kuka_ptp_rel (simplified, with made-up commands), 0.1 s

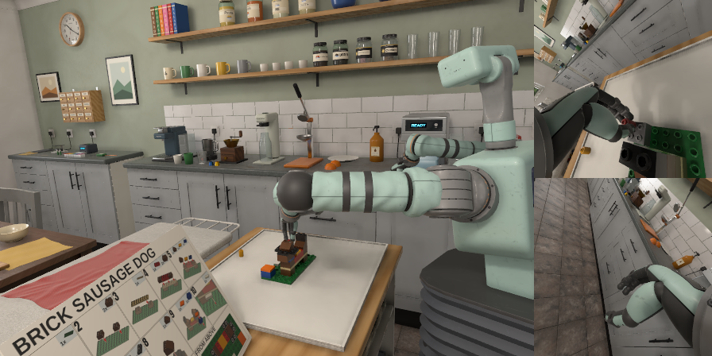R joints 48 77 -30 124 87 -111 113, 488 -323 996, 3 1 -100, 90 -43 2, 40, tips 13 13 104, 20 66 105, 5 66 105. L joints 84 65 -87 98 79 -44 50, 577 187 906, 1 -3 -100, -90 44 -2, 7, tips 12 -29 104, 20 -45 105, 5 -51 105. Torso joints 234. Base. Camera -249 1011 1385, 73 -65 -22, -67 -74 -6

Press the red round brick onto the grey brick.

R: GRIP(40.6)
L: PTP_REL {A1 -0.01, A2 0.02, A3 0.01, A4 0.19, A5 -0.18, A6 -0.08, A7 0.27}
L: GRIP(0.0)
